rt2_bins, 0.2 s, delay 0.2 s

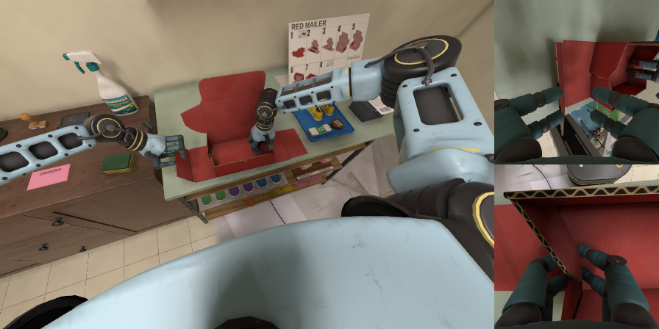R 464 -160 17, 1 0 -100, 5 100 0, 0, tips 17 -6 130, 19 7 130, -19 8 128, -19 -5 129. L 467 138 74, -1 -57 -82, -1 -82 57, 34, tips 19 26 111, 19 -24 108, -19 -24 108, -19 26 111. Base. Head -17 61. Camera 111 25 571, 46 -17 -87, -30 -95 3

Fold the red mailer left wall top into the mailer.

0 128 128 128 128 128 128 255 128 128 128 128 128 128 128 128 128 128 128 128 128 141 110 142 128 129 160 128 129 129 128 126 130 128 126 129 128 129 128 128 128 128 128 128
